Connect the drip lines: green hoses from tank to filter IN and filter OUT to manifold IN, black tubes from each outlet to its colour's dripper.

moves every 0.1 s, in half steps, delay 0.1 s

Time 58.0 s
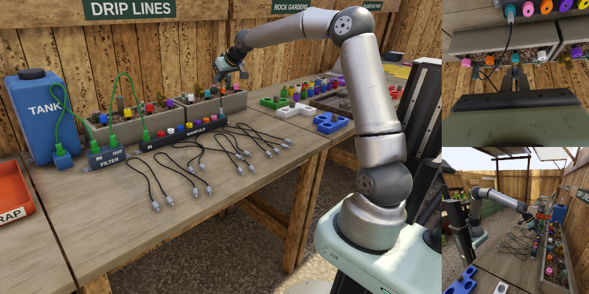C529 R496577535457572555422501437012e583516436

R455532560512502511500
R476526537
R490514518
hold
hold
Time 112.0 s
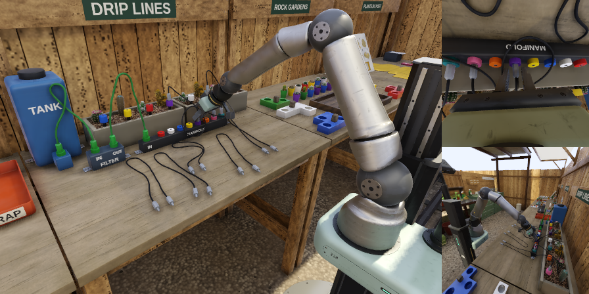C529 R480607507446574541440500420026e568517431

R541464471494502494503
R551470465485504488500
R559484462475508480500
R565502464468512473500
R568512466462514467500
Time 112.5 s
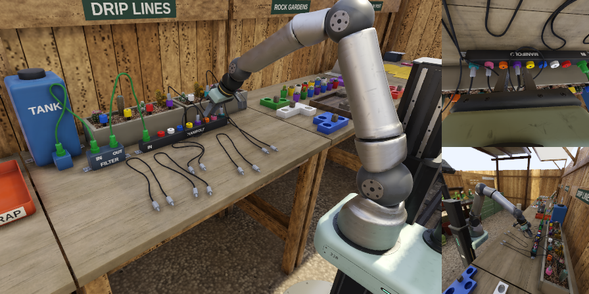C529 R493600498456584532436496423029e574510421

R569514468459516465500
R571516469458516463500
R569518468458516463500e486518530
R569518468458516463500
R569518470458516463500
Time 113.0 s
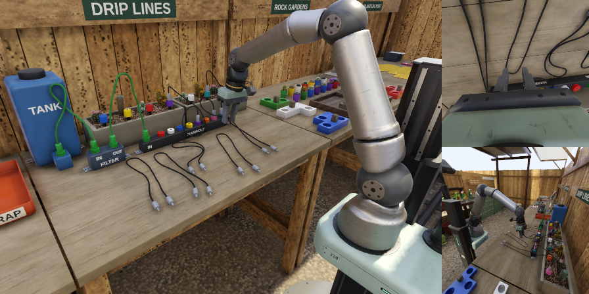C529 R512604489489599500424492436029e572512422

R568518469458516463500
R569518470458514463500
R571516469460514466500
R568516469465512470500
R560514471474510478500
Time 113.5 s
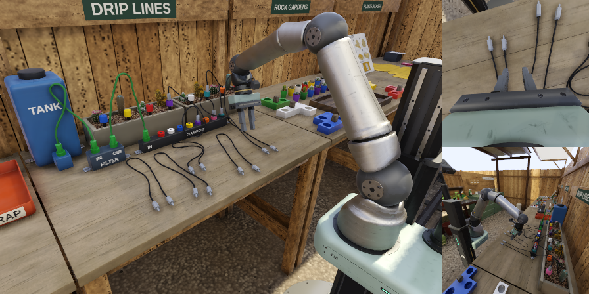C529 R531608480518591463413497450029e567519432

R547512477484506486500
R527506487
hold
hold
R500500500499500498500
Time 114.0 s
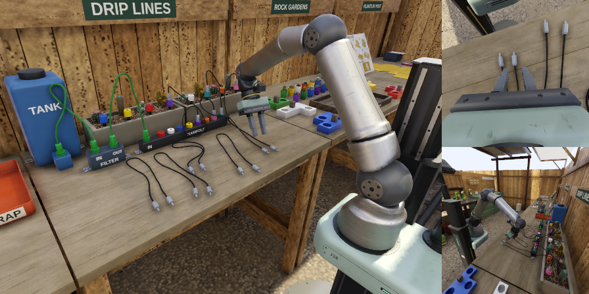C529 R539610476524585453412500453029e567520434

hold
hold
R509512485493500497500
R517526470486500492500
R521534465479500490500
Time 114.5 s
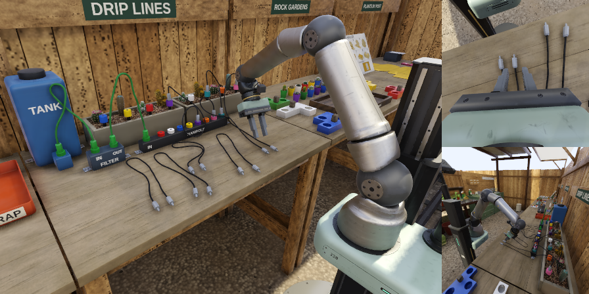C529 R541612474526582450412500453029e566521435

R520538468478500488500
R515538479486500492500
R507534488
R502520496
hold
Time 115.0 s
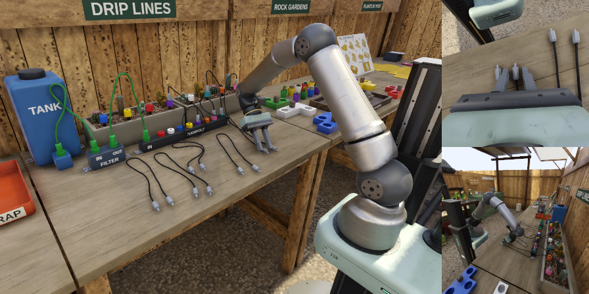C529 R545621468531574440412500453029e563525439

hold
R500500500500500500471
hold
hold
hold
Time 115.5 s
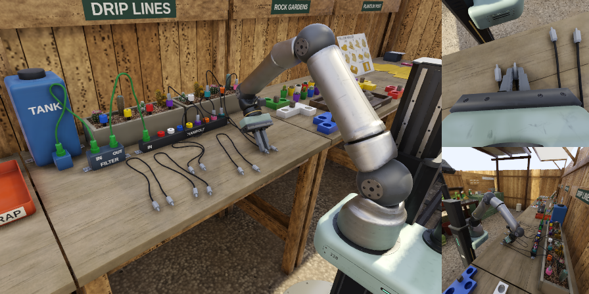C529 R544621468531574440412500453012e563526440

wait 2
R493478504
R486456511504500502500
R469454522515498509500e515478483
R452462536525498517500e515478479
R442472544537496524500
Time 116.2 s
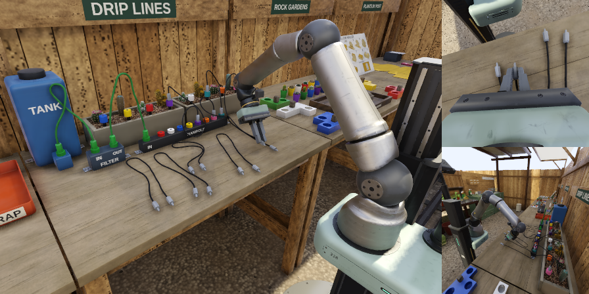C529 R539613472528579446412499452012e565523437

R441478545545496530500
R438480544549494533500
R439482546549494533500
R436482545549496533500
R439480546549496533500
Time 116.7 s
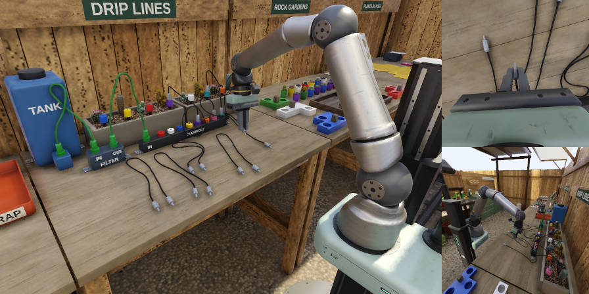C529 R523608484504599486415496447012e569515426

R439480546551494532500
R439480546551494532500
R439482546549494533500
R439484546549496533500
R438486549548496531500
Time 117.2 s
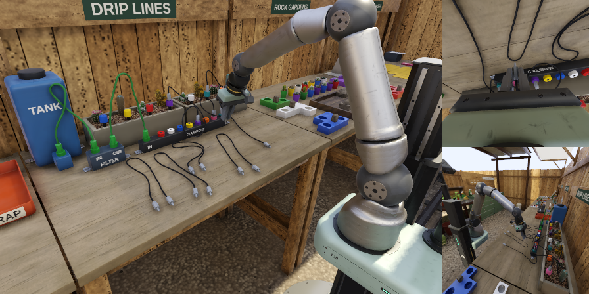C529 R506602497474591531419497441012e573509417

R440490550544494529500
R443500553536496522500
R447506550524498515500
R459512543513498509500
R475514532
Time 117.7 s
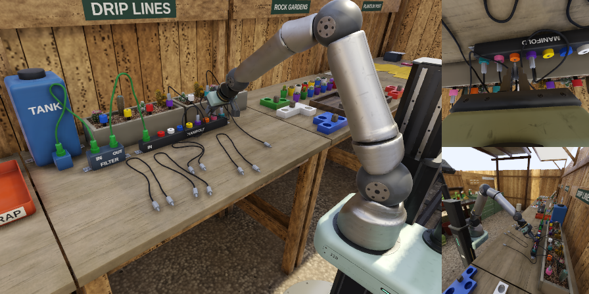C529 R490601511455570556421500438012e567512418

R487508517
hold
hold
R502506499503500501500
R502512499
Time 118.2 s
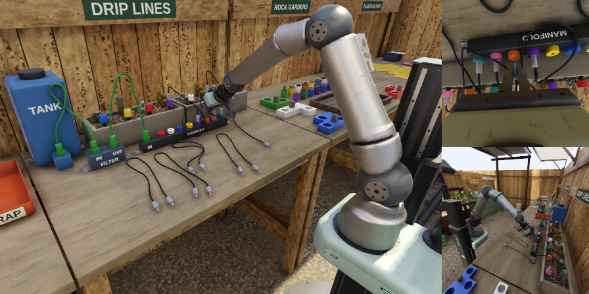C529 R488602514455569557422500438012e564515422

R500514500501500502500
R500516500
R500526500499500498500
R502538499496500498500
R502550499492500495500
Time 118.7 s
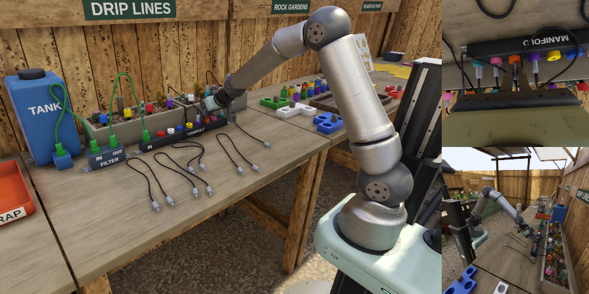C529 R488605514454567558422500438012e563515422

R502562499489500490500
R500550500
hold
hold
R502546499
R502550499489500490500
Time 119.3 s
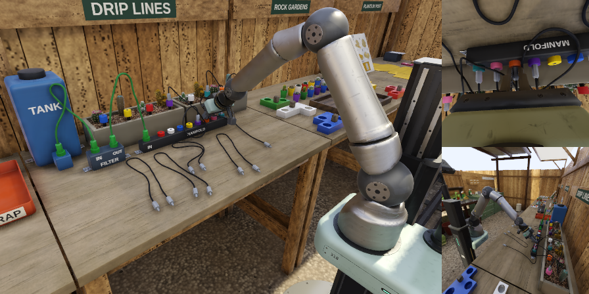C529 R488608514453567558422499438012e562516423

hold
hold
R500524500494502494500
R500500500498502497500
R500496500499500498500
hold
